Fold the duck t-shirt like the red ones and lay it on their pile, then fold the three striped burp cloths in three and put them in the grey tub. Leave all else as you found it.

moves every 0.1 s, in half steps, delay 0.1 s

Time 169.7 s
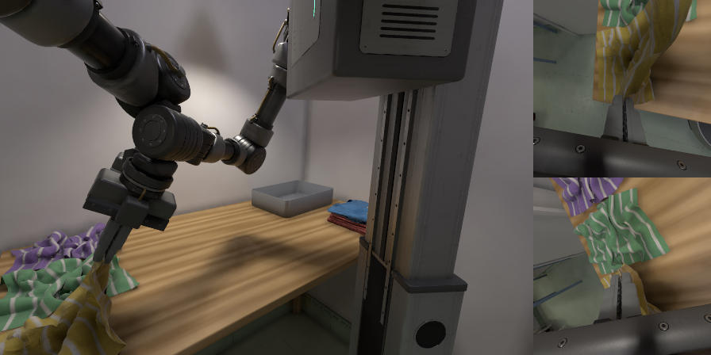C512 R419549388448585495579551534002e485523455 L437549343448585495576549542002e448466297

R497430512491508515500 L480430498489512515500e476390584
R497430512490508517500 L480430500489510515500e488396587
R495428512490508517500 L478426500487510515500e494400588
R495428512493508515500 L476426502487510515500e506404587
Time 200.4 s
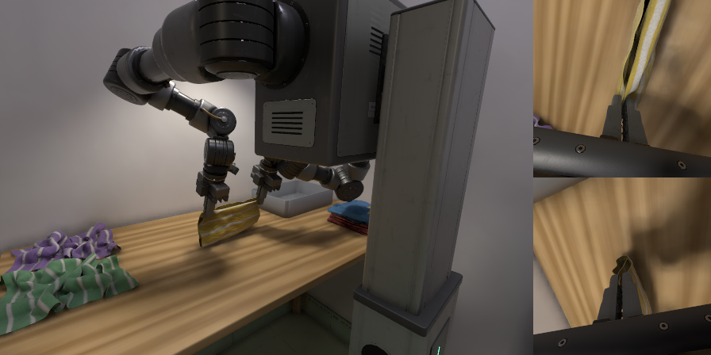C512 R494569480476593527562536431004e573551484 L455569446477593527563536431004e421472417

R472428531516500515500 L473428530516500515500e529414518
R469428534516500515500 L469430531516500515500e529416513
R464430537516500515500 L465430536515500516500
R463434539515500513500 L467432537514500515500
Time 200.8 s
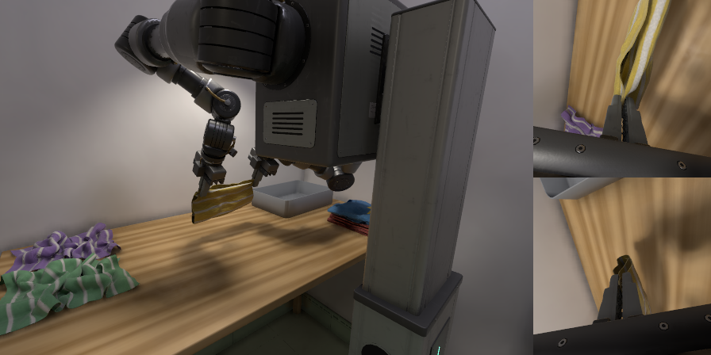C512 R489553487467587537558550436004e567544492 L449554452466586538558551436004e427453421

R469446534512500511500 L471446533512500511500
R477460525509500508500 L479462524509500508500
R488480513506500505500 L489480512506500505500
L496494504
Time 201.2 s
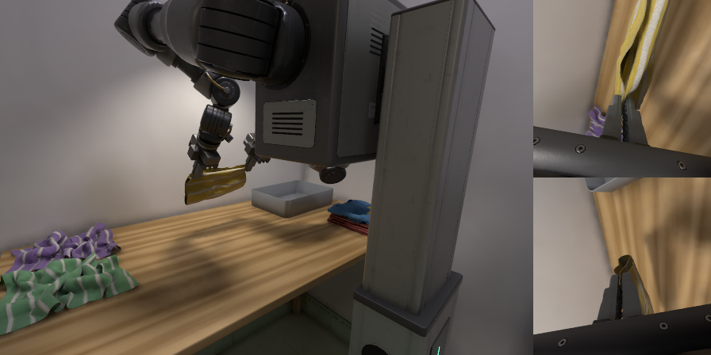C512 R482542494460580545553560441004e562539497 L443542459459580545553560441004e428444420

hold
hold
hold
hold
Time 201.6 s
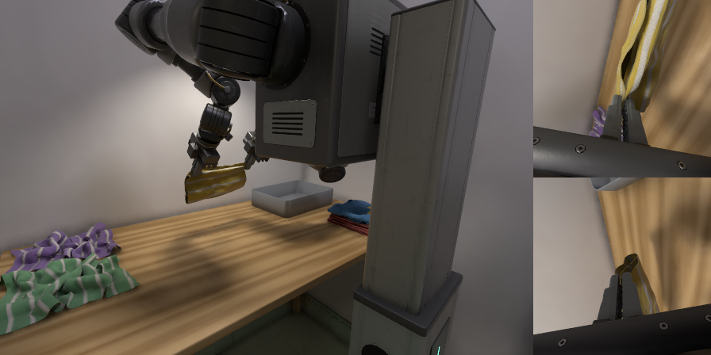C512 R482541495459579546553562441004e562539498 L442541460459579546552562441004e428444420

B500500498
B500500490
B500500477
L503498503 B500500462
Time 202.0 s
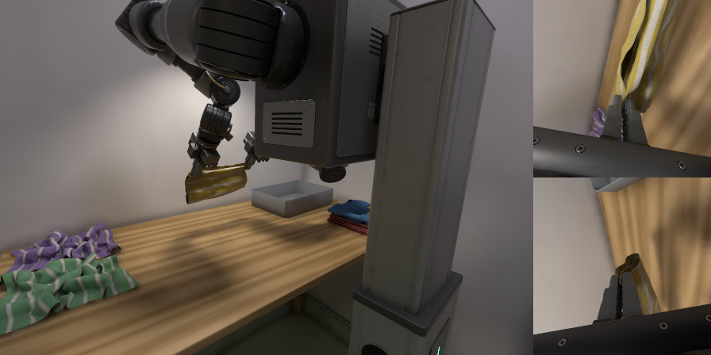C512 R482541495459579546552562441004e563539498 L443541460459579546552562441004e429444421

R503500503 B500500449
B500500439
R504500501 L503500502 B500500433
B500500428
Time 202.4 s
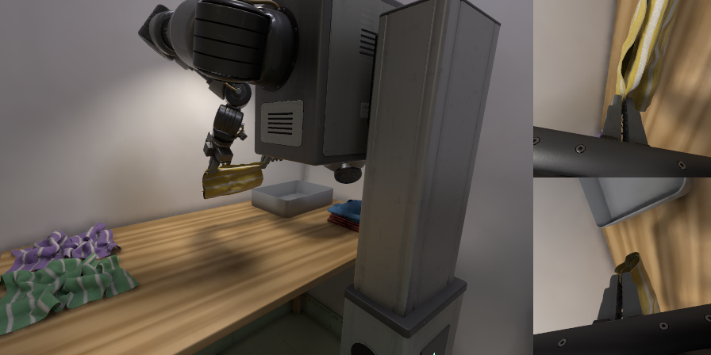C512 R500541504467579552543561434004e580539494 L456541475466579551543562434004e436444438

B500500427
B500500431
B500500435
B500500443
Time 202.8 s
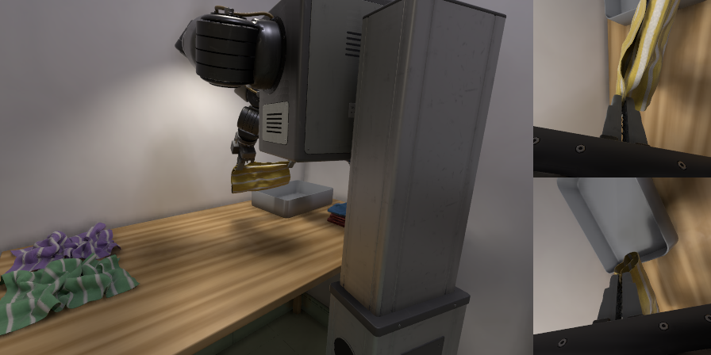C512 R528541511479579558528561426003e604539485 L478541493478579558527562426004e451444461

B500500453
B500500467
L497500497 B500500481
R496498499
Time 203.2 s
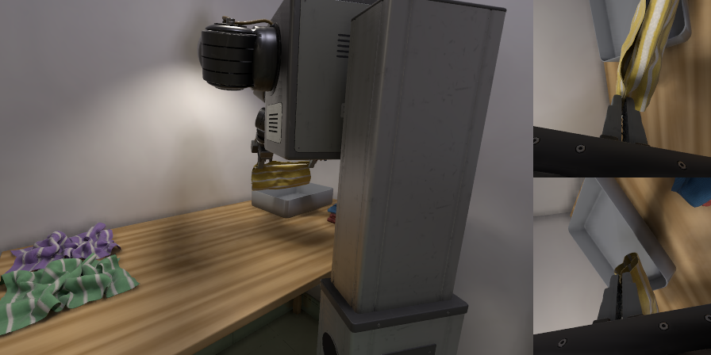C512 R547541513487579560517562423003e618539476 L496541502486579560516562423004e463444475

L494500499
R496500499 L496500499
hold
hold
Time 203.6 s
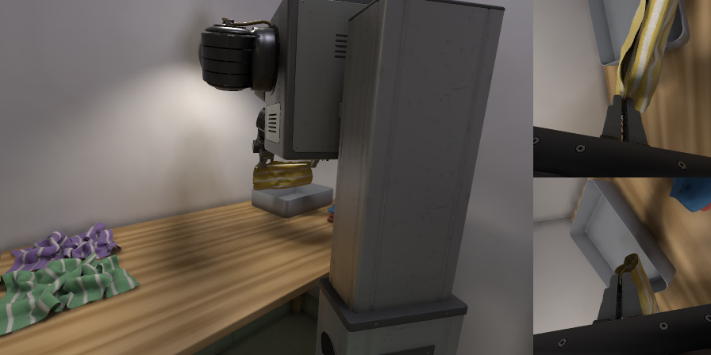C512 R548541513488579560516561423003e619539475 L496541503487579560516562423004e464444476

hold
hold
R506500520500496500500 L513500509500496500500e526488501
R516500544500492500500 L528500522500492500500e555480503
